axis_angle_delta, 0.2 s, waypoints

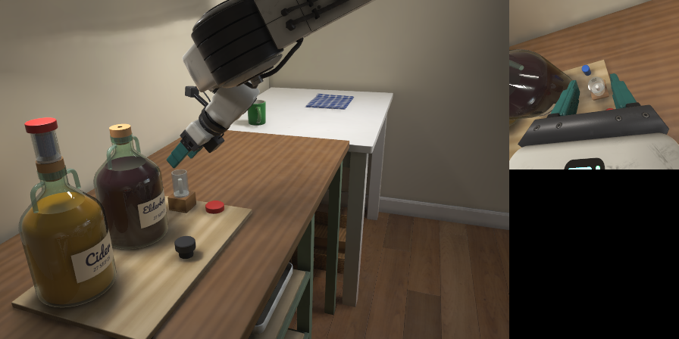R 866 -207 153, 68 -21 -71, -30 -96 -1, 58. Base. Camera 522 696 506, 17 -91 -38, -98 -17 -3

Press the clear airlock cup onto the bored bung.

position: 1.4 -0.5 -1.8; rotation: 0.72 0.17 -0.68 0.1
base: 0.0 0.0 0.0
